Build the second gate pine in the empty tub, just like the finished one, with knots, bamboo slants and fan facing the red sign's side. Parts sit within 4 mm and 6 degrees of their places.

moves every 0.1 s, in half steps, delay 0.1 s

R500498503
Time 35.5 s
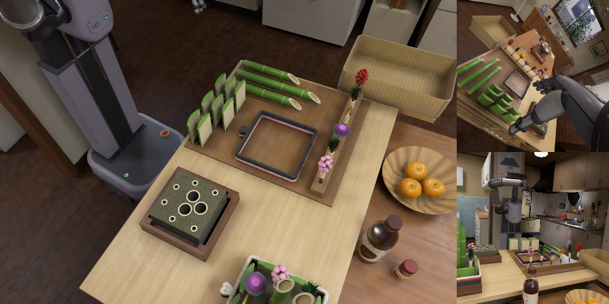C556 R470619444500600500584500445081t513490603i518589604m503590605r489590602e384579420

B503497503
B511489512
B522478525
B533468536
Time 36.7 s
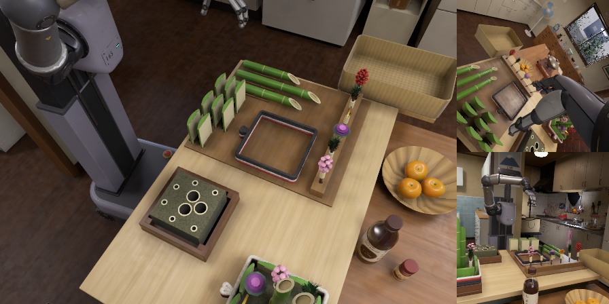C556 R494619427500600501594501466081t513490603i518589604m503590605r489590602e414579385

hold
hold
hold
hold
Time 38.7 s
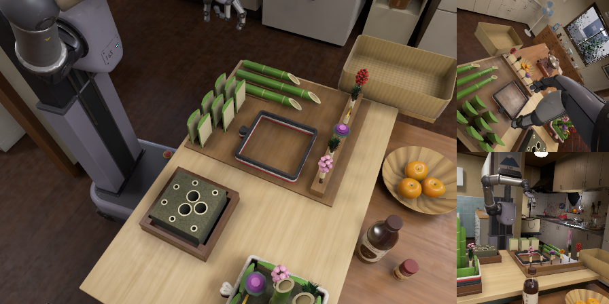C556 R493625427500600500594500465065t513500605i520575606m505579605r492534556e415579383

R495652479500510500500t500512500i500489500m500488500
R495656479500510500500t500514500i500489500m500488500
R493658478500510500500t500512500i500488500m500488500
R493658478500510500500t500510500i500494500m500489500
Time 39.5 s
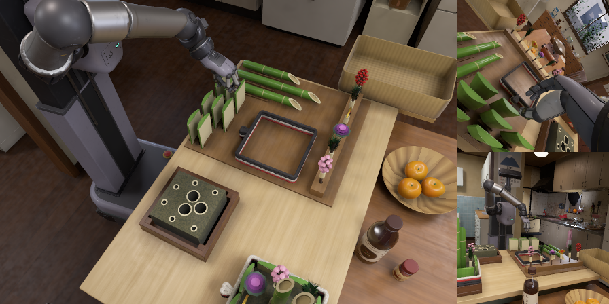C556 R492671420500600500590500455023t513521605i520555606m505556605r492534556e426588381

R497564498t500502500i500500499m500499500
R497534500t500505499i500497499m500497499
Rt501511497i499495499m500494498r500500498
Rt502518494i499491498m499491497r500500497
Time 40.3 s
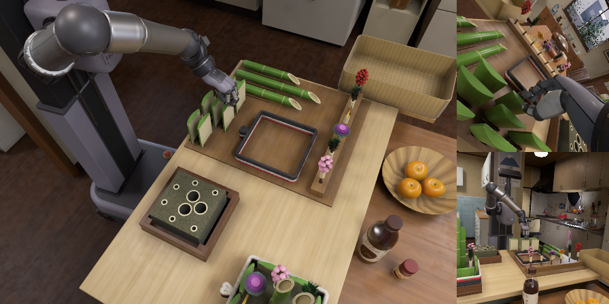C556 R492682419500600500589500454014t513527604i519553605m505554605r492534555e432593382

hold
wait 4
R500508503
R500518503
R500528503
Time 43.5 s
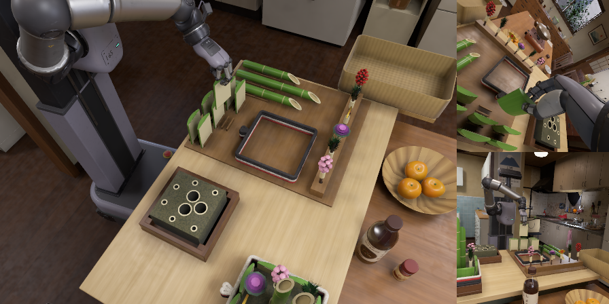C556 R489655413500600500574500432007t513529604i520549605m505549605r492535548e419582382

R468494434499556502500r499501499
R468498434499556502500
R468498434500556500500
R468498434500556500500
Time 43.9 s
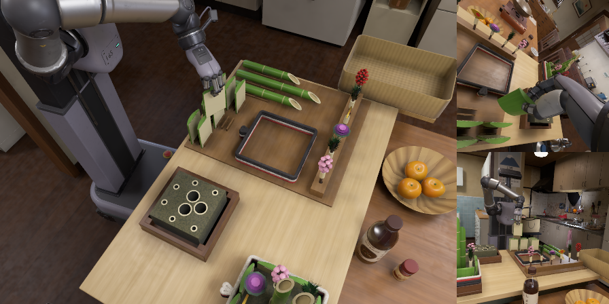C556 R484654403500600500551500414007t513529604i520549605m505549605r491536547e416581381

R465496434500556500500
R467496435497556500500
R468496434497556500500
R468498434499556502500
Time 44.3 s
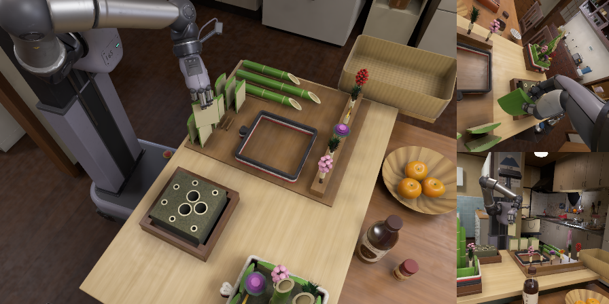C556 R479654392500600500523500403007t513529604i520549605m505549605r491536547e413581380

R468498434500556500500
R468498434500556500500
R468498434498554499500
R467502435500554500500
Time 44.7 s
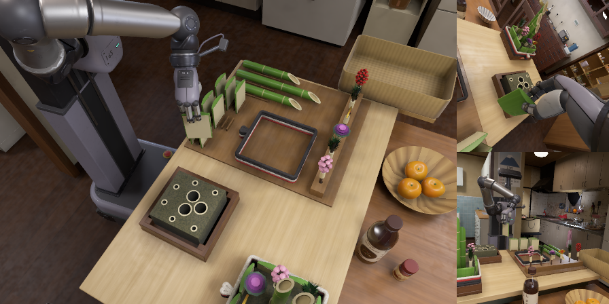C556 R474654382500600501494501400007t513529604i520549605m505549605r491536547e412581378

R469508437499554502500
R470524442499554502500
R476544451499552502500
R482576466500538500500
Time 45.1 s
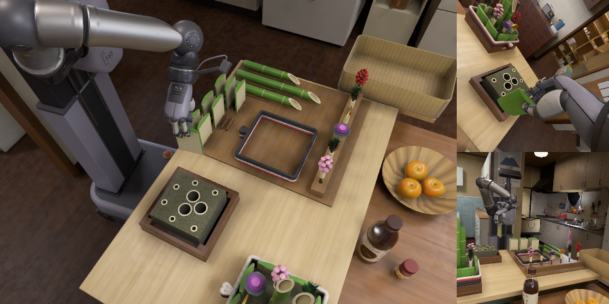C556 R470656372500600500466500406007t513529604i520549605m505549605r491536547e411583375

R491602479
R494606491
R497590498
R497560500
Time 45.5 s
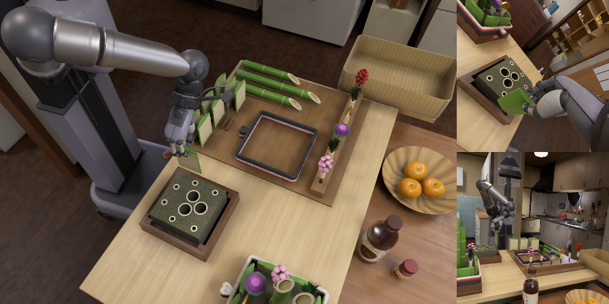C556 R468670368500600501454500411007t513529604i520549605m505549605r491536547e416588373

R498530503
hold
hold
hold
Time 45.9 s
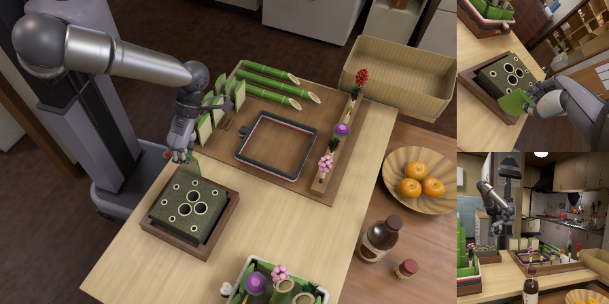C556 R468676368500600500454500411007t513529604i520549605m505549605r491536547e419590372

hold
Rt502513495i498493497
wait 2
R500500500497500500500
R501502498497502500500
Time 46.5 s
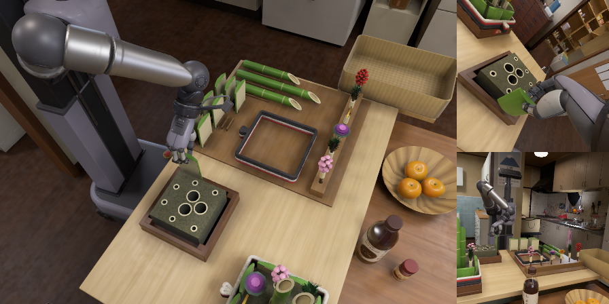C556 R468676368500600500454500411007t513529604i519549605m505549605r491536547e419590372

R503504495496502502500
R505506493496504502500
R503506492
R503506492496504502500
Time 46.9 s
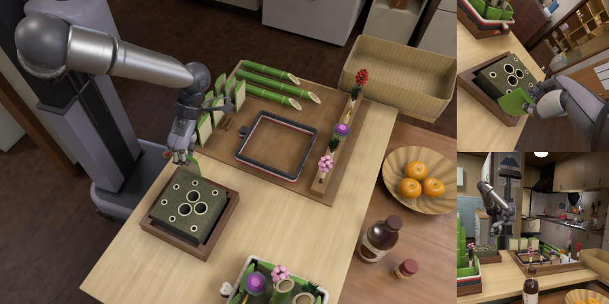C556 R468677367499600499453499412007t513529604i519549605m505549605r491536547e420591372

R502508494
R500510497
R500512500
R499512502
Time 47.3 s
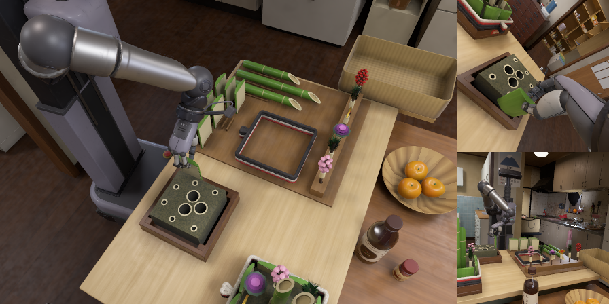C556 R468678366498600498451497413007t513529604i519549605m505549605r491536547e421592372

R499512502
R499512502
R499514502
R500514503t501513496
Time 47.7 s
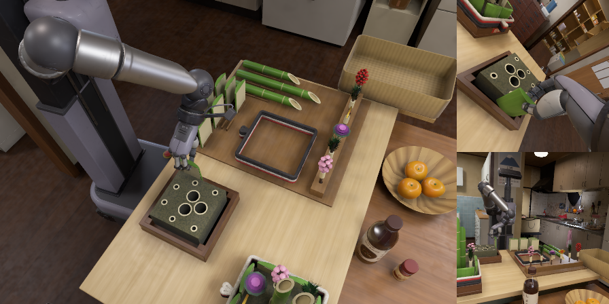C556 R468680366498600497451497413007t513529604i519549605m505549605r491536547e422593372

R500514503
R500512503
R499512502
R499512502
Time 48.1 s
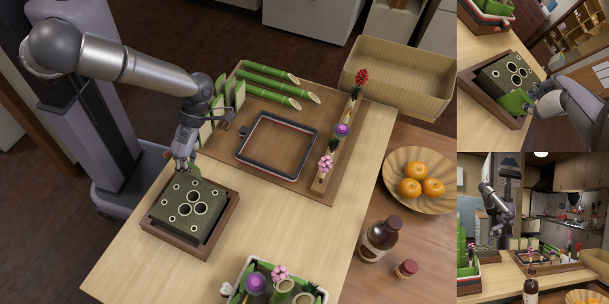C556 R468683366498600497451497413007t512529604i519549605m505549605r491536547e423594372

R499514502
R499514502
R499512502
hold
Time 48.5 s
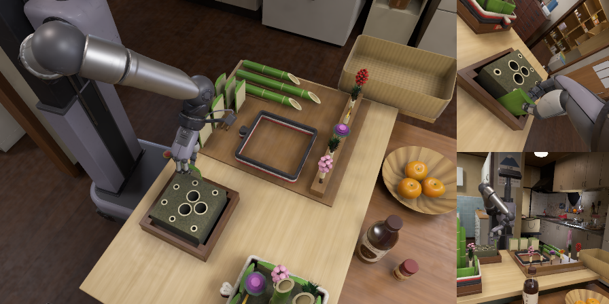C556 R468685366498600497451497413007t512529604i519549605m505549605r491536547e424595372

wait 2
Rt500507498i500497499m500497499
Rt499500500i500500501m500499500
Rt500498500i500502500m500502500
Rt500497500i500503500m500503500
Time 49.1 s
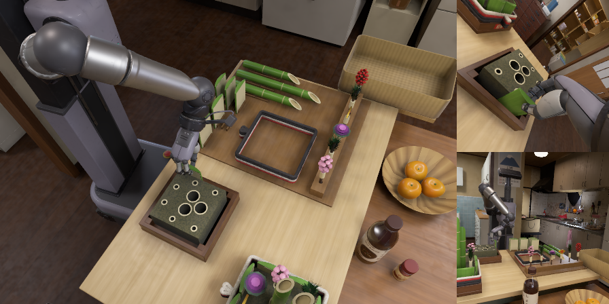C556 R468686366498600497451497413009t512528604i519550605m505550605r491536547e425595372

Rm500503500
Rt500498500
Rm500502500r500499501
Rt500498500i500502500m500502500r500499504
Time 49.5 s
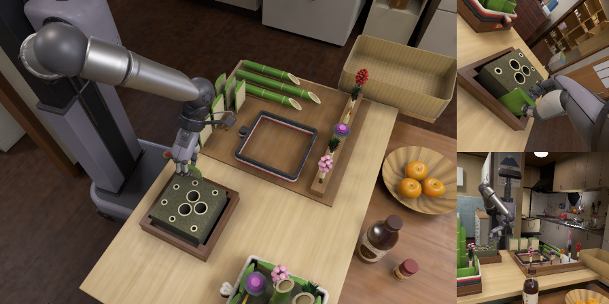C556 R468686366498600497451497413015t512525604i519552605m505553605r491536547e425595372

R500486503498504499500r501498505
R499466504498512499500i501502500r501498506
R500450510500524500500t501499500r500499505
R499446522500536500500
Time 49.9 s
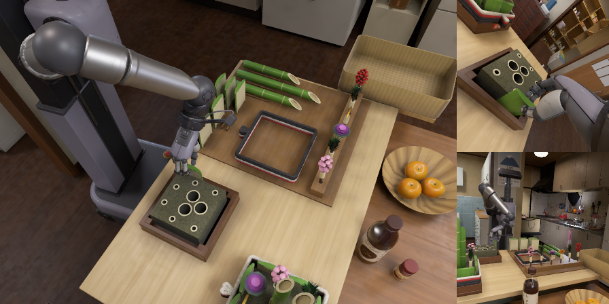C556 R468684366498600497449497414018t512524604i520554605m505555605r492534553e424595372

R499458533500544500500
R498474545500550500500r500500501
R498486552500552500500
R499494558501552498500
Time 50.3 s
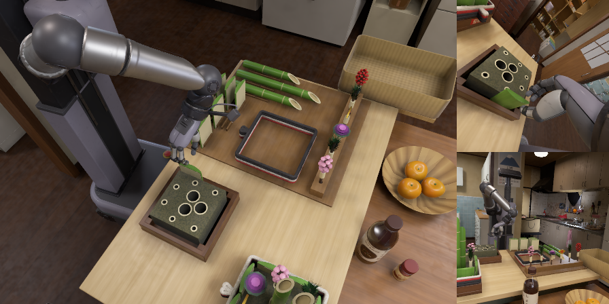C556 R468678370498600498431497428019t513524604i520555605m505555605r491534555e425593374

R497496559501552498500
R497498559501554498500
R497498559501554498500
R496500558500554500500
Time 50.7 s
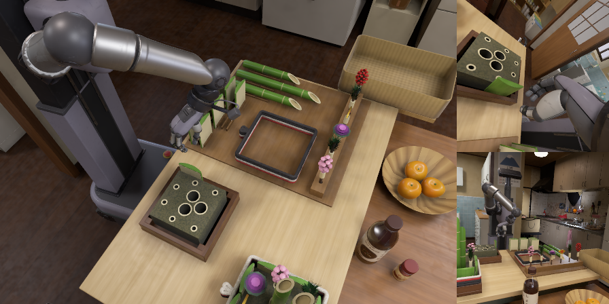C556 R468677379499600498413498450018t513524604i520555605m505555605r491534555e428594377

R497498557500554500500
R496498558500552500500
R497498559501552498500
R497500559501552498500
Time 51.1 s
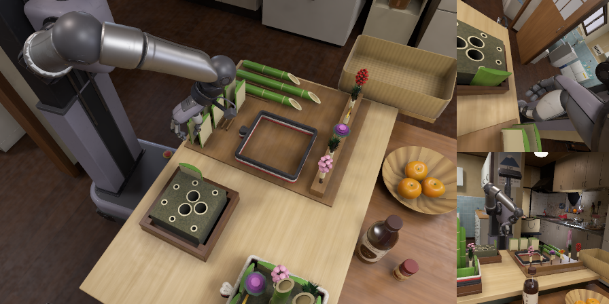C556 R468677387498600499403498476018t513524604i520555605m505555605r491534555e431595379

R497498559501554498500
R497498559501554498500e502508494
R499498558501554498500e498518479
R497500557500554500500e495530465
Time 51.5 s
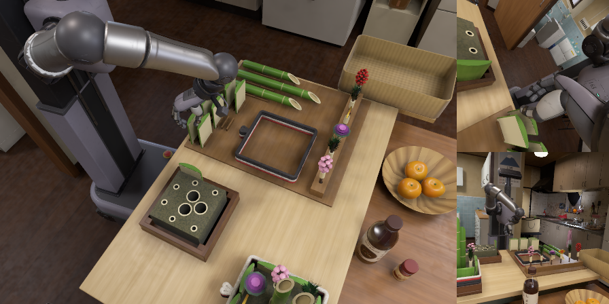C556 R467677396499600500400499505018t513524604i520555605m505555605r491534555e432595380

R495504555500554500500e495538458
R495508555500552500500e494542457
R497518549501548498500e496540463
R497530539500538500500e501534474
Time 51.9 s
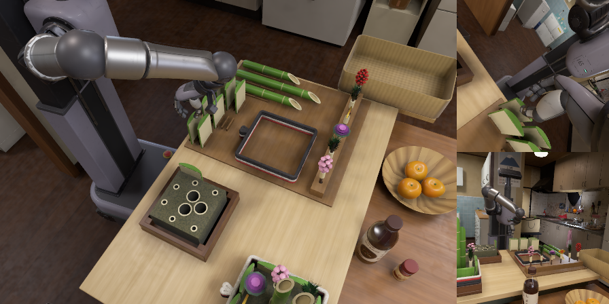C556 R467678405499600500405500532018t513524604i520555605m505555605r491534555e431600374

R499532526500528500500e503524485
R499524516e505516493
R499512509
hold
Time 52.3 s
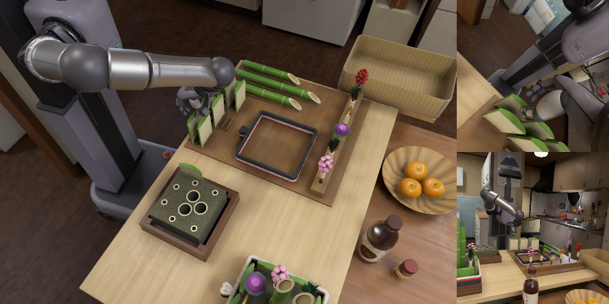C556 R467683409499600500411500546018t513524604i520555605m505555605r491534555e432605371

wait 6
R500508503500500497500
R499516504500502497500
R499526504
R499528504
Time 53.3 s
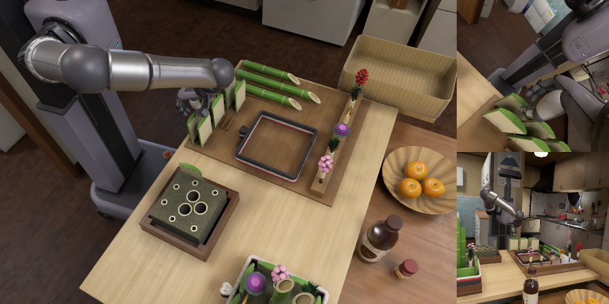C556 R467684409500600500411500546018t513524604i520555605m505555605r491534555e432605371

R500522503
hold
hold
Rt500503500i500497500m500496500
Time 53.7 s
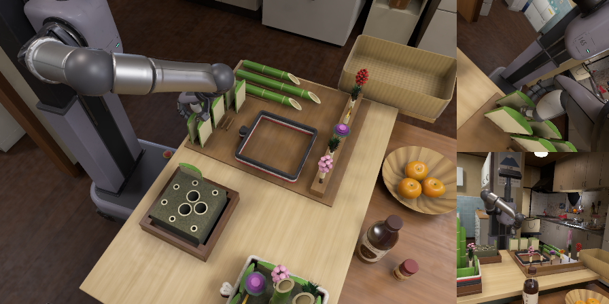C556 R467687409500600500412500547018t513524604i520555605m505555605r491534555e433607371

Rt500504500i500496500
Rm500496500
Rt500503500i500496500m500496500
Rt500503500i500497500
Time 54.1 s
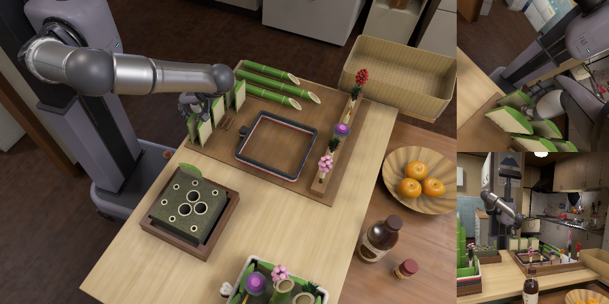C556 R467688409501600500412501547012t513527604i520551605m505551605r491534555e433607371

Rt500503500
R499498502t500504499m500499499
Rt501509497i499497499m500496498r500500498
R499492502t501514495i498494498m500494497
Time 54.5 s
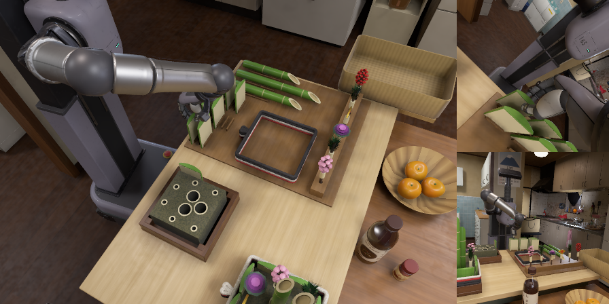C556 R467688409501600500412501547009t513528604i520550605m505549605r491534555e433607371

R499466502i498494497r500500497
R498430503t501513495i499492497m500492496e479478492
R498392503m499492497r500500498e468472487
R497368500500498500500r500500498
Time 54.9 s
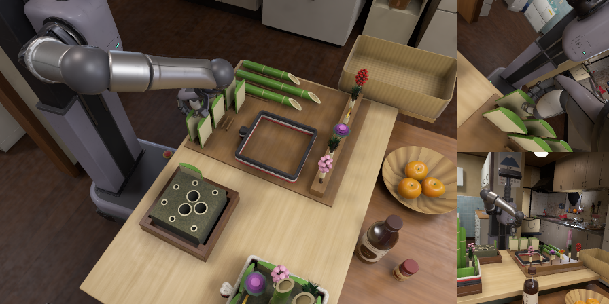C556 R467682409501600500412501547006t513530604i520549605m506549605r491534552e432606371

R497362493500490500500r500500498
R498370482500478500500
R499396460499466502500r500501498
R499426436499456502500
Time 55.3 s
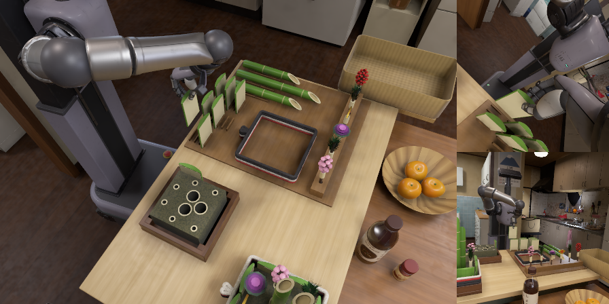C556 R467662408501600500409501541006t513529604i520549605m505548605r491534550e426600370

R499458414499450502500e483490493
R500478402500448500500r500501498
R499490397500446500500
R499494394497446500500e481500485
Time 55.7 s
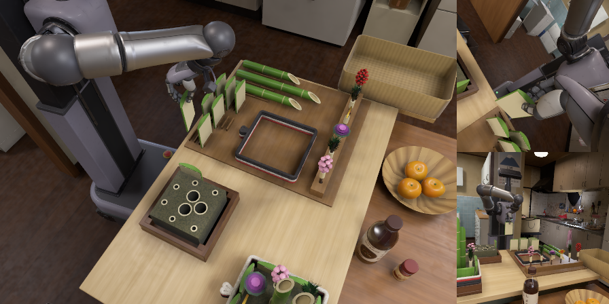C556 R467655395501600500401501517006t513529604i520549605m505548605r491535548e423598369

R499496394497446500500e480490493
R499496394497446500500e479478502
R500496395499446502500e477472508
R499496394499446502500e478468511
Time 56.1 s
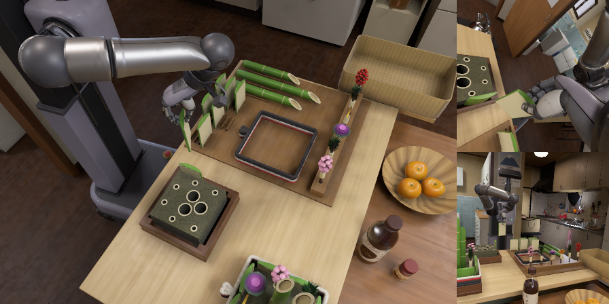C556 R467655378501600500401501489006t513529604i520549605m505548605r491535547e420597367

R499496394499446502500e478468511
R499496394498446499500e476468513
R500496395498446499500e476470513
R500496395498446499500e478474511
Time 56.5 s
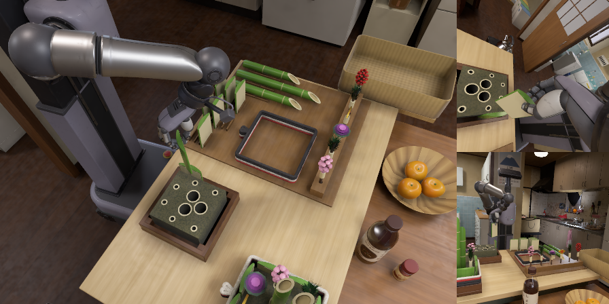C556 R467654361501600500408501461006t513529604i520549605m505548605r491535547e417592369

R499494394497446500500e476484500
R497494396497446500500e470496487
R499496394499446502500e466506476
R499498394500446500500
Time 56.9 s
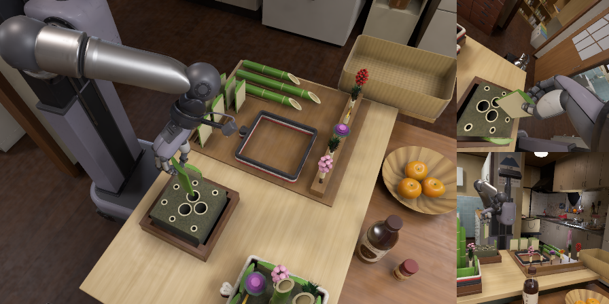C556 R467654345501600500422500437006t513529604i520549605m505548605r491535547e413589369

R499504397500446500500
R498516401498446499500
R499542418497454500500
R500566437497464500500
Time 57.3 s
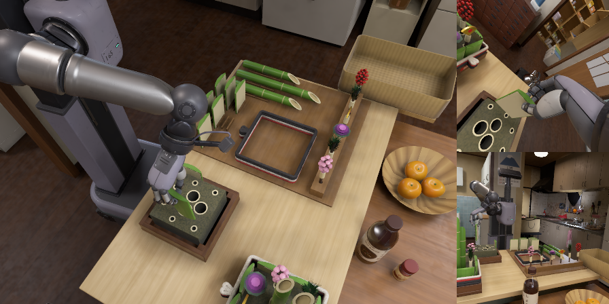C556 R466655329501600501443501418006t513529604i520549605m505548605r491535547e408592364

R499580463
R501576481
R499554494
hold
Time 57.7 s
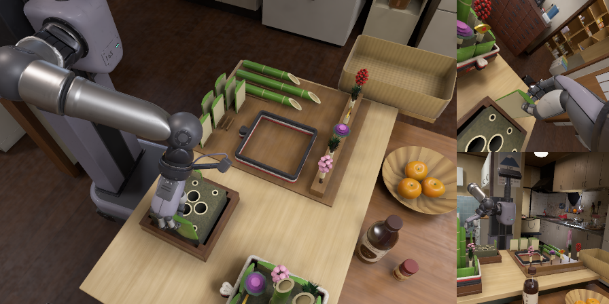C556 R467667322500600500453500411006t513529604i520549605m505548605r491535547e407597360

hold
hold
hold
hold
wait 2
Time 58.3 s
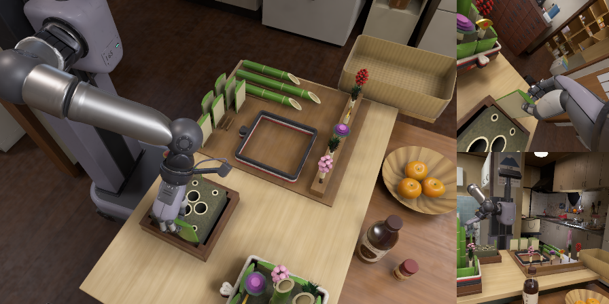C556 R466669322500600500454500411006t513529604i520549605m505548605r491535547e408598360

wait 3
R499502504500498500500
R498506506500496500500
R496510509499496502500
R494512508499496502500
R496512509498496503500
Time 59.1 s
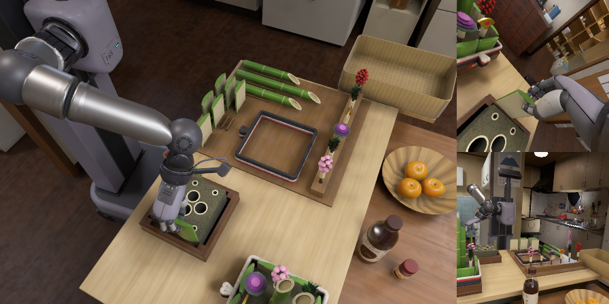C556 R466671323500600499455499411006t513529604i520549605m505548605r491535547e408598359

R496512509498494503500
R497512508
R497512508
R498512506
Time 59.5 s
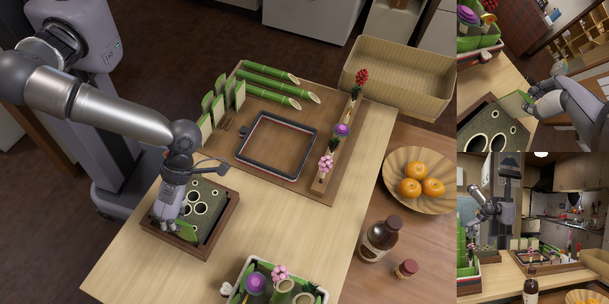C556 R466673323498600498457498410006t513529604i520549605m505548605r491535547e408598359

R499512504t500513496r500501499
R499512504
R499510504
R499510504
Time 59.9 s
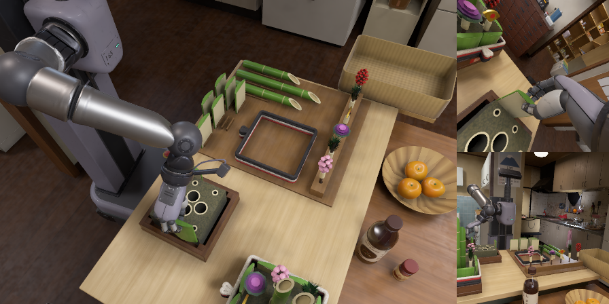C556 R465675324498600498458498409006t513529604i520548605m505548605r491536546e409599359

R499510504
R499512504
R499512504
R499512504
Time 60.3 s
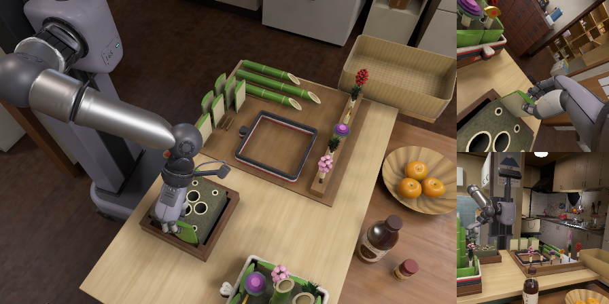C556 R465677324498600498457498410006t512529604i520548605m505548605r491536546e409600359

R499512504
R499512504
R500512503
R500512503
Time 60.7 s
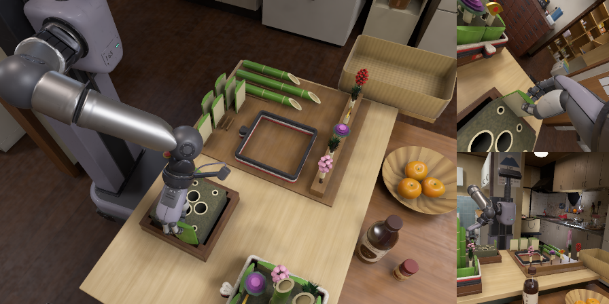C556 R465679325498600498458498409006t512529604i520548605m505548605r491536546e410600359

R499514502
R499514502
R499514502
R500512503
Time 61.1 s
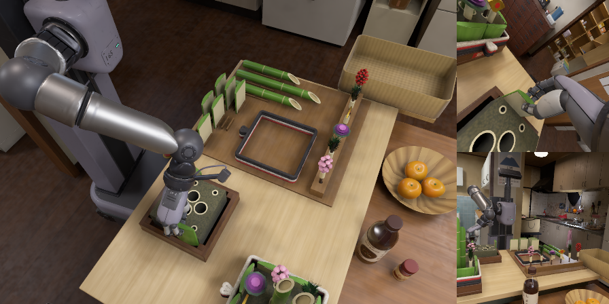C556 R465681324498600498457498410006t512529604i520548605m504548605r491536546e411601359

R500512503
R500512503
R500514503
R499514502
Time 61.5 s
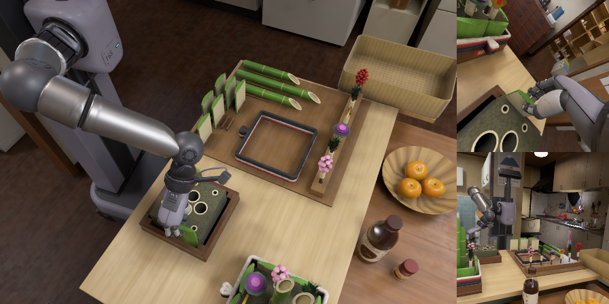C556 R466684325498600498458498409006t513529604i520548605m504548605r491536546e411602358

R499512502
R499508502
hold
hold
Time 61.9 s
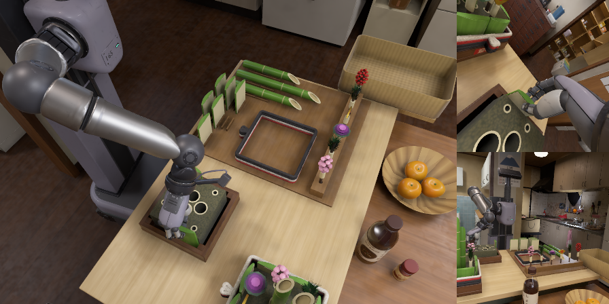C556 R465686324498600498457498410006t513529604i520548605m504548605r491536546e412603358

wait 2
Rt501511496i498495498m500494497
Rt500504499i499498500m500498499
Rt500499500i500501500m500501500
Rt500498500i501502500m500502500
Rt500497500i501503500m500503500
Rt500496500i500504500m500504500
Rt500497500i500503500
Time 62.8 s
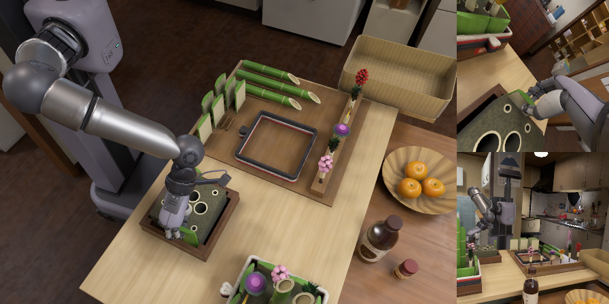C556 R465686324498600498458498409011t513527604i520551605m505550605r491536546e412603358

R500498503i500502500m500504500r500499504
R500496503500502500500i500502500r500497505
R501472506500508500500r500498506
R501446513500518500500m501501500r500499505
